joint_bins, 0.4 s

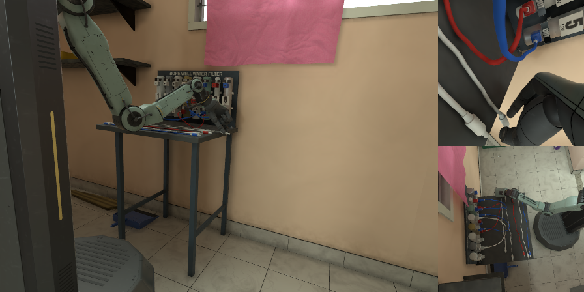R joints 32 20 100 -15 -74 -31, 588 -397 735, -14 -54 -83, 97 -25 0, 9, tips 20 36 148, 21 76 150, 8 51 88, -13 48 79. Torso joints 449. Base. Camera -565 -648 887, 95 23 -20, 24 -97 5

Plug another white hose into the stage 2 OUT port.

136 130 122 143 129 128 21 128 128 128 128 129 128 128 129 129 128 128 128 128 128 128 128
